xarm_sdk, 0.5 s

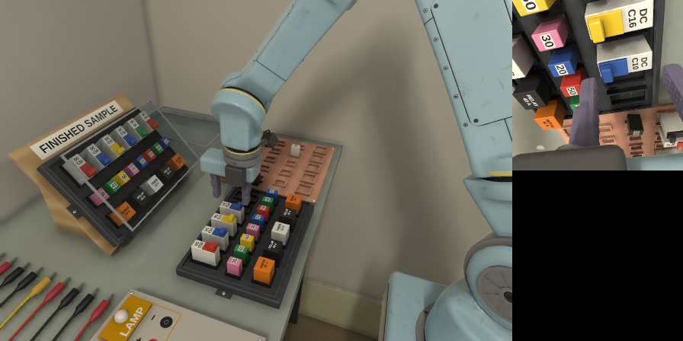R 472 -115 935, 0 0 -100, 100 2 0, 50. Base. Camera 265 350 1351, 30 -77 -57, -93 -37 1
arm.set_servo_cartesian([472.3, -114.6, 935.3, -180.0, 0.2, 91.0])
arm.set_gripper_position(589)
base.move(0.0, 0.0, 0.0)

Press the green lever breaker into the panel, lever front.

arm.set_servo_cartesian([499.0, -207.1, 947.9, -180.0, 0.1, 61.8])
